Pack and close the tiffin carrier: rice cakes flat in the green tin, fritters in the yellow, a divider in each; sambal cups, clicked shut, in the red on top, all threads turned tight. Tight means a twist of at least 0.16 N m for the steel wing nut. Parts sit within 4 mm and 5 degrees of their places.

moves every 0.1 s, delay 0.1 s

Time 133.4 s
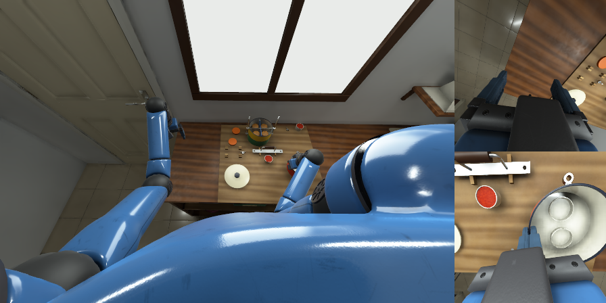C560 R580702341496597523598500519004e542656259 L418673362500600500597500526094e430638286

R455472508501486500500 L467509476
R454472508500486500500 L476507482
R454473509500486500500 L484504489
R454474512500485500500 L492502494
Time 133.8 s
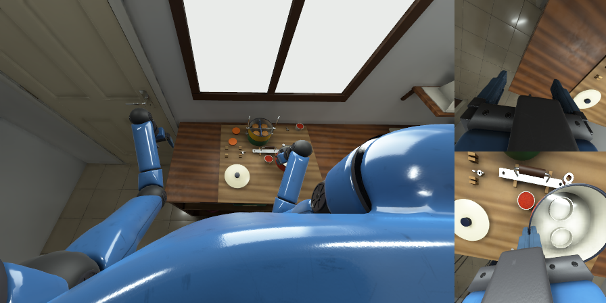C560 R560691345491597522592499539004e542656258 L407677354500600500597500526094e426642280

R454475515500485500500
R454477518501486501500
R454479521501486501500
R456482524500486500500
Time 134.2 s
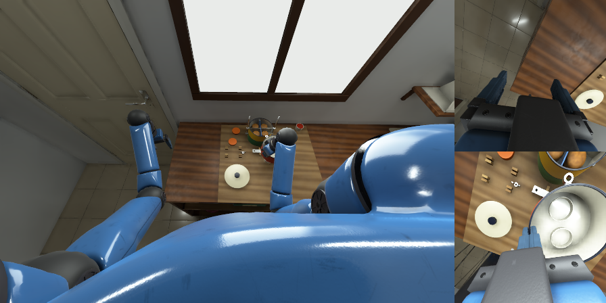C560 R542682351487597520583500556004e543656264 L406677353500600500597500526094e426642279

R458485526500487500500
R464488524501488500500
R472491519501491500500
R480493513501494500500
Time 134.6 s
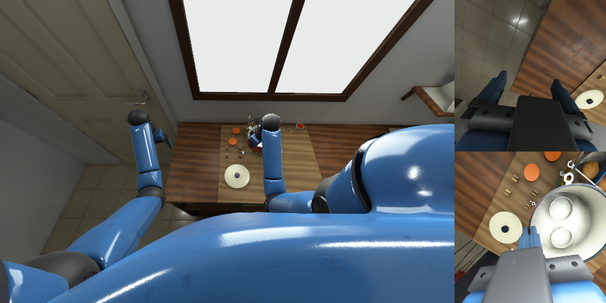C560 R524676361483597517570500572004e541654280 L406677353500600500597500526094e426642279

R487494508501496500500
R494496504
R499498501500499500500
R500499500
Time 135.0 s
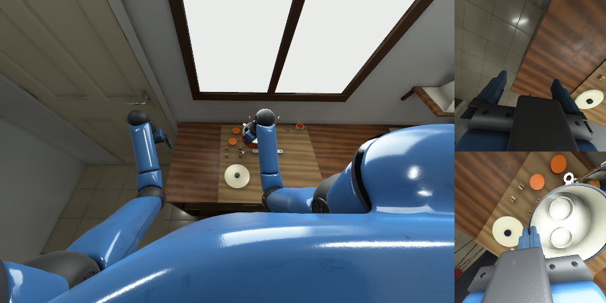C560 R520675364482597516567500574004e540653283 L406677353500600500597500526094e426642280

R500499500501500499500
hold
hold
hold
B499497500
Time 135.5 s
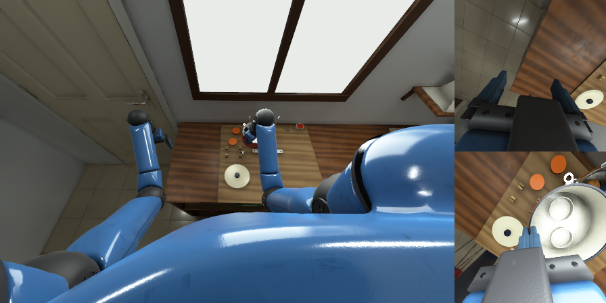C560 R520675364483597516567500574004e540653283 L406677353500600500597500526094e426642280

B498491500
B496485500
B494479500
B492473500
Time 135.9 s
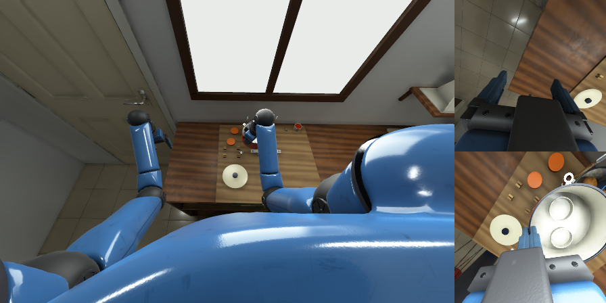C560 R521675364483597516567499574004e541653283 L406677353500600500597500526094e427642279

B491468501
B489464501
R501499500 B488460500
B487456500
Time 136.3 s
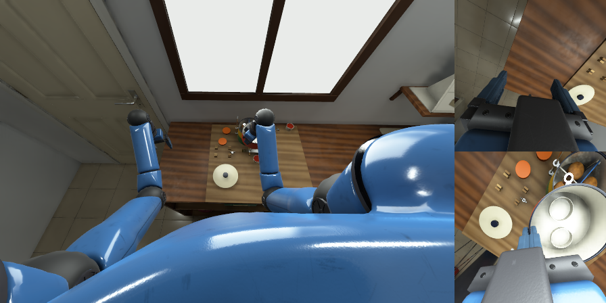C560 R520675364483597516567500574004e540653283 L406677353500600500597500526094e427642280

B487453501
B486450501
B486448500
B485448500
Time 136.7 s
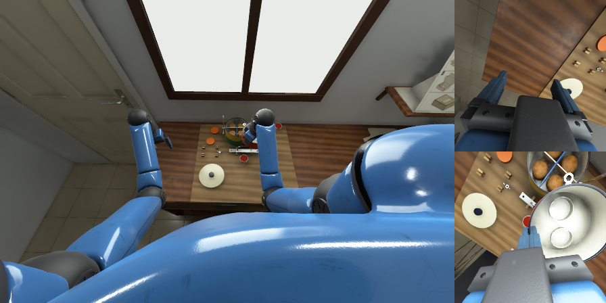C560 R520675364483597516567500574004e540653283 L406677353500600500597500526094e426642280

B485448501
B485448501
B486449500
B486452500
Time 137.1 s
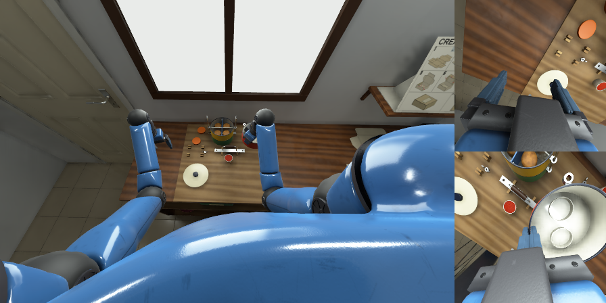C560 R520675364482597516567500574004e540653283 L406677353500600500597500526094e426642280

B487455501
B488458501
B489462500
B490467500
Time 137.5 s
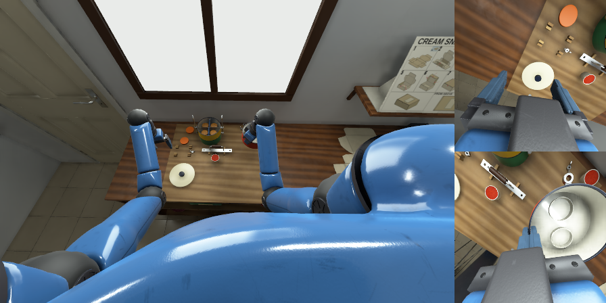C560 R520675364482597516567500574004e539653283 L406677353500600500597500526094e425642279

B492471500
B494476501
B495483501
B497489500
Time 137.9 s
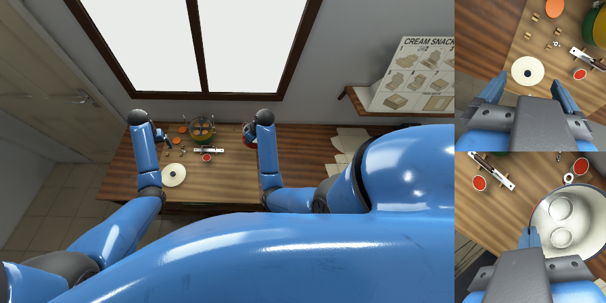C560 R520675364482597516567500574004e539653283 L405677353500600500597500526094e425642279

hold
hold
hold
hold
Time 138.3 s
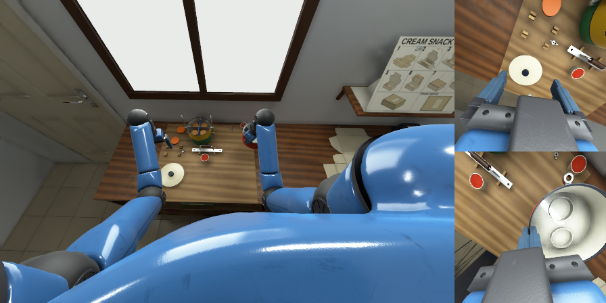C560 R520675364482597516567500574004e540653283 L406677353500600500597500526094e426642280

hold
hold
hold
hold
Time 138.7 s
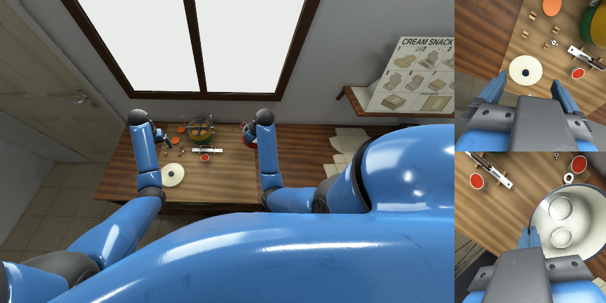C560 R520675364482597516567500574004e540653283 L406677353500600500597500526094e426642280

hold
R493498500500498500500
R485497500501496500500
R476496500501493499500
